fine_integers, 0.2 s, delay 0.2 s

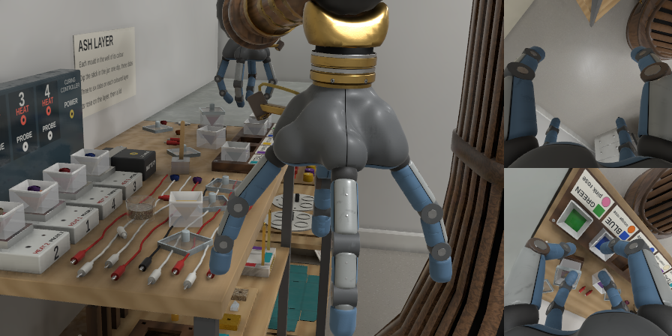R 460 -486 111, 0 0 -100, 22 98 0, 69, tips 0 -44 179, 44 0 179, 0 44 179, -44 0 179. L 336 653 139, 0 0 -100, 0 -100 0, 195, tips 0 110 179, 110 0 179, 0 -110 179, -110 0 179. Camera 408 1224 399, 2 -96 -27, -100 -2 3
45996,-48608,11140,3503,31199,-68,6888,0,-4437,17874,4443,-18,17878,-5,4412,17867,-4417,-34,17864,33568,65286,13949,-31392,8,38,19540,0,10971,17885,10980,1,17880,-1,-10981,17880,-10984,1,17879

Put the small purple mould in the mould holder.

51321,-41077,9691,5137,30982,-59,6968,0,-4397,17880,4400,-18,17897,-5,4415,17879,-4394,-33,17893,33553,65278,13959,-31414,15,31,19540,0,10970,17885,10980,1,17880,-1,-10982,17880,-10984,1,17878
